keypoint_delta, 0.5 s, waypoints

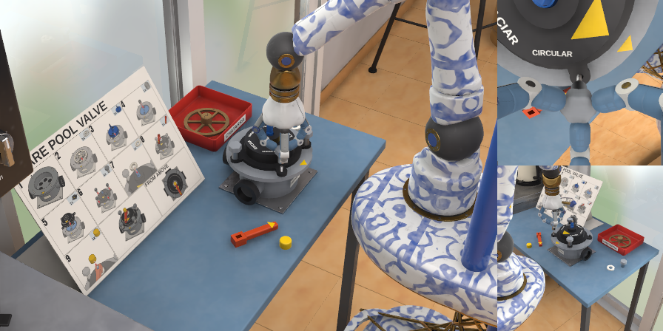R 71 1046 1282, 0 100 0, 88 -1 -48, 24, tips 0 -21 131, 17 10 132, -16 9 132. Base. Camera 1195, 0 64 76, 100 0 0

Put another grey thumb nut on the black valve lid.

R500508498512500496487501510t500505498i494496496m507496496 B500500500
